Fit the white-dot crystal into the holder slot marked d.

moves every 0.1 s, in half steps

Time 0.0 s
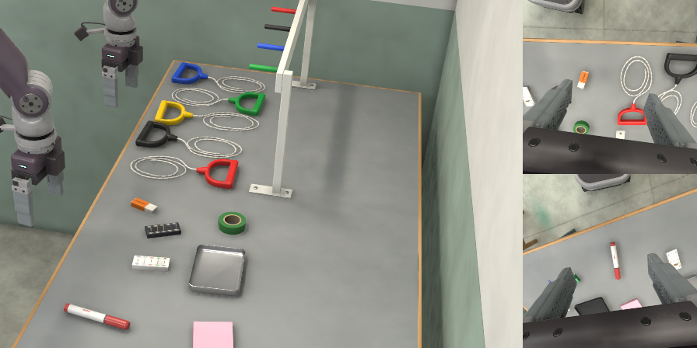C533 R416740570499600500530501595094e372630562 L438739682500600500530500595094e399627665

R498498498 L498498498500500500460
L502506482500506500460
L509516461500516500460
L518528436500528500466
L524538416500536498500
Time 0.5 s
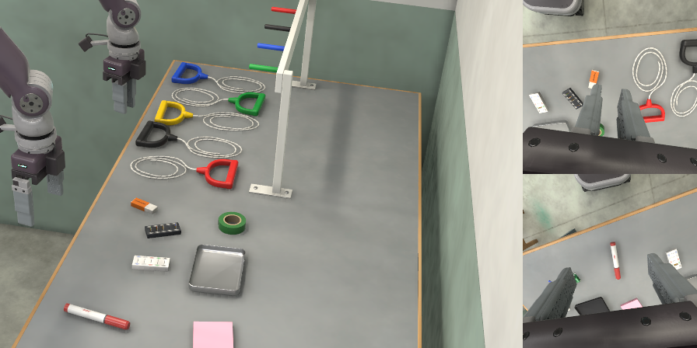C533 R417740569499600500530501595094e372630562 L442744672500600500544500590023e402629661

L527544405500540498500
R496498500 L530546399500544500500
L531548395498546500500
L531550395498544498500
L530552397498544498500
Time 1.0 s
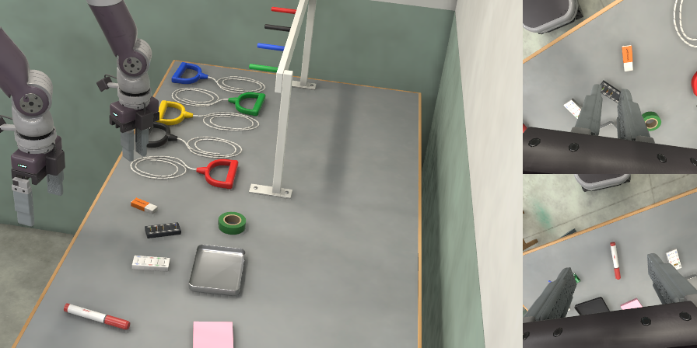C533 R416740570499600500530501595094e372629562 L451758645499600501576500565023e413640645

L531554395498546498500
L530554397498546498500
L530556397498546498500
L530560399498546498500
L530564403498544498500
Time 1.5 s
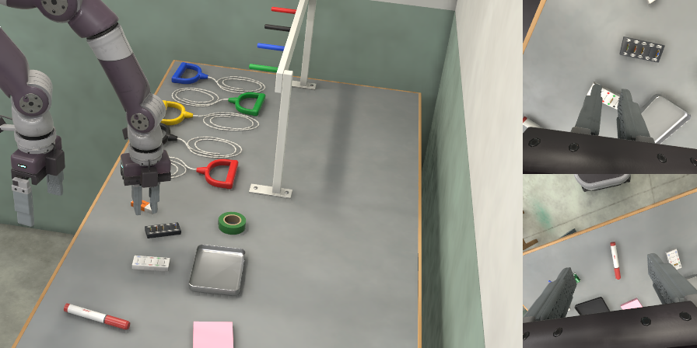C533 R416740569499600500530501595094e372629563 L460775617499600501596500527023e420658627

L526564414498542498500
L523562428498538498500
L516556450498530498500
L507546473498522498500
L501530488498512498500
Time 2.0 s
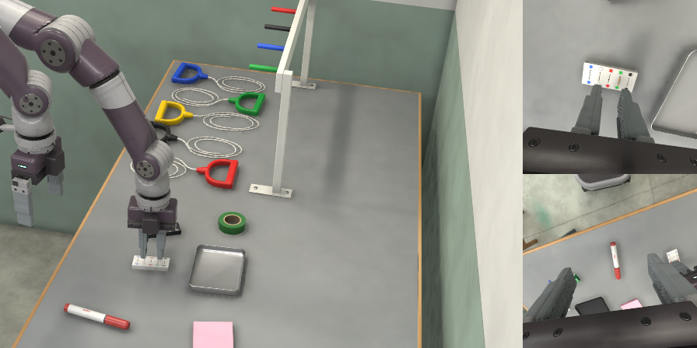C533 R416740569499600500530501595094e372629563 L465790603499600501600501499023e421679617

L500512496498504498500
hold
hold
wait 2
L498496500
L496494500
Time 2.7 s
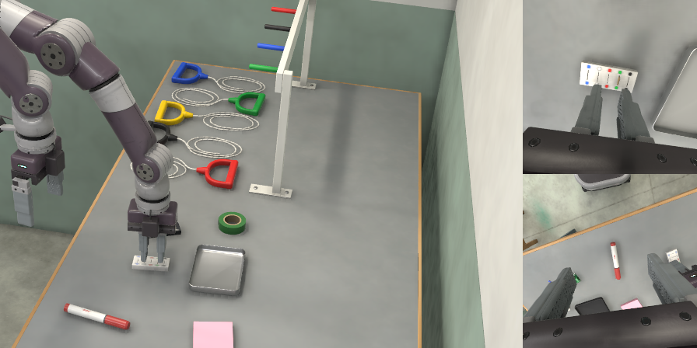C533 R416740569499600500530501595094e372629563 L465791603500600500600500498023e421680617

hold
hold
L500500502500500500485
L507504507
L513510510
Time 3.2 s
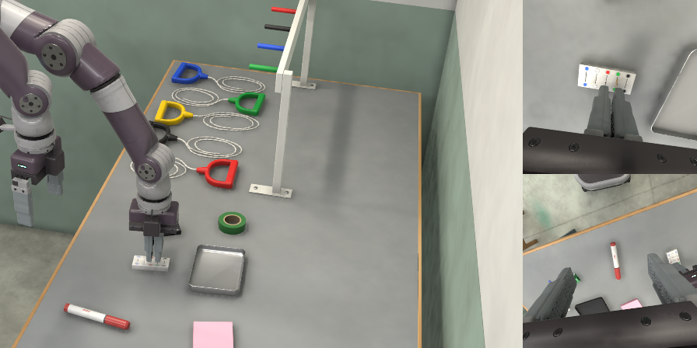C533 R416740569499600500530501595094e372629563 L466791604500600500600500498007e422681618

L509514507
L502516502500502500500
L500508500
hold
hold
hold
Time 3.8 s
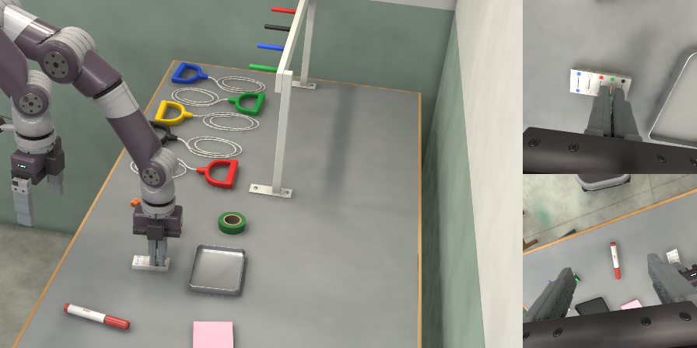C533 R416740569499600500530501595094e372629563 L467794604500600500600500497007e422685619

L496498500500500500493
hold
L498498500
hold
hold
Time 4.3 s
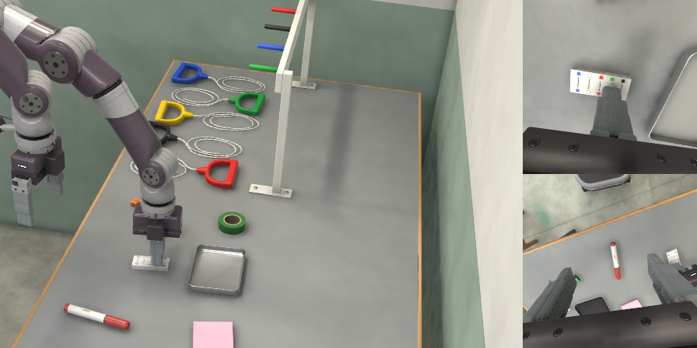C533 R416740569499600500530501595094e372629563 L467794604500600500600500497000e422685619

hold
L498490500
L498480502500498500500
L499468512500494500500
L501462526500488500500
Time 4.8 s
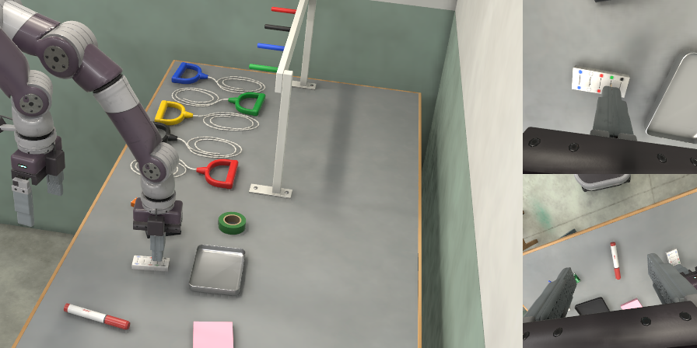C533 R416740569499600500530501595094e372629563 L467790605500600500600500499000e422681619

L504466549500484500500
L506476569500480500500
L508486584500478500500
L510496588500476500500
L507506579500478500500
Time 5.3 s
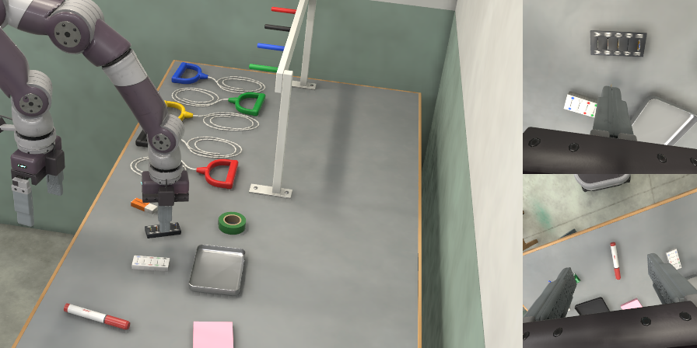C533 R416740569499600500530501595094e372629562 L469785624500600499598500518000e425675631

L506512567502482500500
L505516547502486500500
L501516528500490500500
L499508512
hold
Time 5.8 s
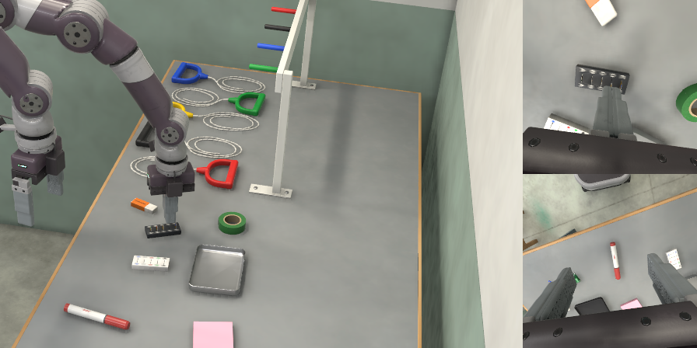C533 R417740570499600500530501595094e372629563 L471789636499600499596501529000e426679639

hold
hold
L498498500
L498504498
L500514496502498498500
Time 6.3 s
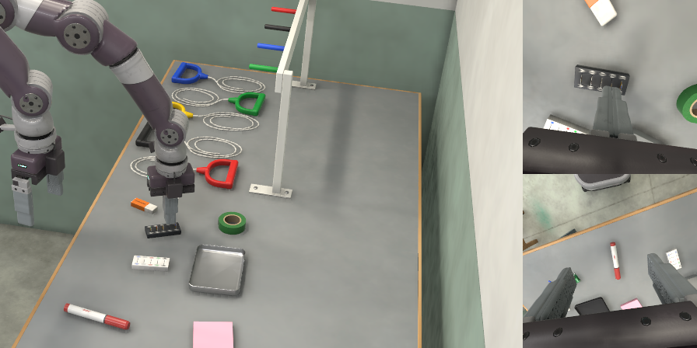C533 R416740570499600500530501595094e372629563 L471790636500600500596500530000e426679638

L500516496
L496512498
L498504498
L498502500
hold
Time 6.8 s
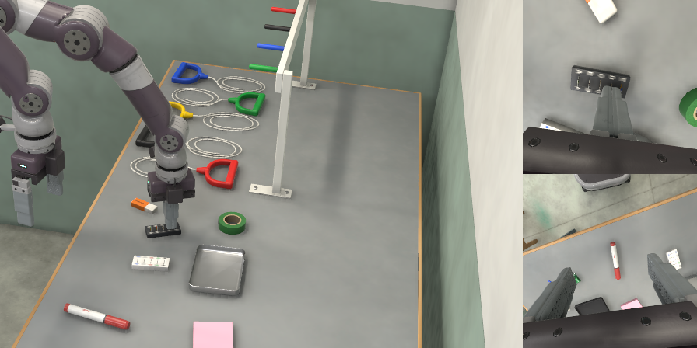C533 R416740570499600500530501595094e372629563 L471793635500600500595500530000e426682638

L496502500
hold
hold
L496500500
L498496500
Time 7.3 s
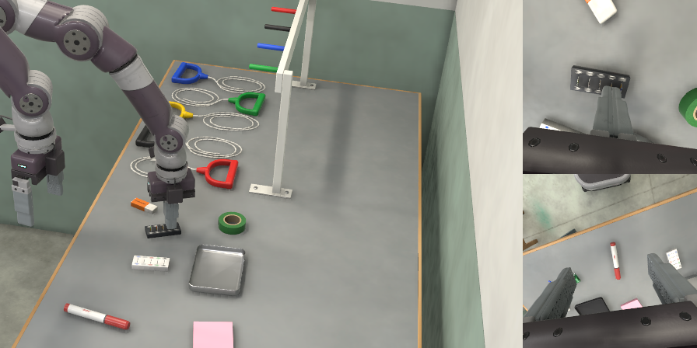C533 R416740569499600500530501595094e372629562 L471793635500600500595499530000e426682638

L496496500
hold
L496498500
L498500500
L498502498
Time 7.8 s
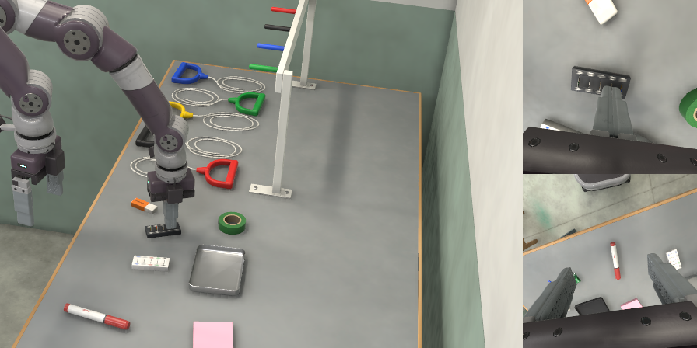C533 R416740570499600500530501595094e372629563 L471793636500600500595500530000e426682638

hold
hold
L498500500
L498496500
hold
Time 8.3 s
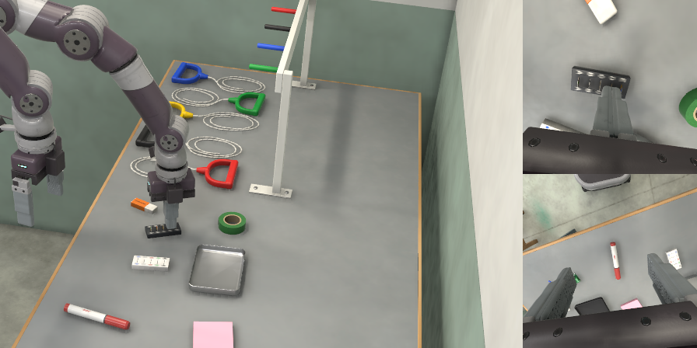C533 R417740569499600500530501595094e372630562 L471793635500600500595500530000e426682638

L496498498
hold
L496500498
L498502500
hold
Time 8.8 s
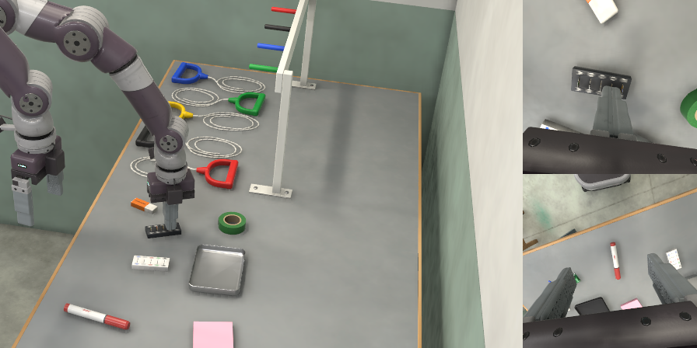C533 R416740570499600500530501595094e372629563 L471794635500600500595500530000e426683638

hold
hold
hold
hold
L498498498500500500516
hold
